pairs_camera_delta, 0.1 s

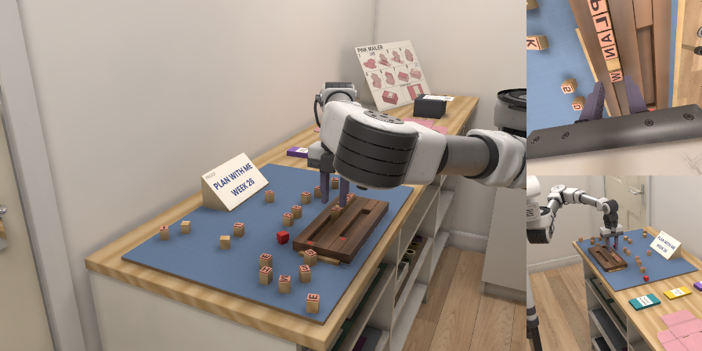R 155 52 1040, 2 93 36, 86 17 -47, 31. Base. Camera 498, -2 -93 -36

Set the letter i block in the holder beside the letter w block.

position x=-33 y=-3 z=-5 rotation rx=+0.1 ry=+4.3 rz=+1.5
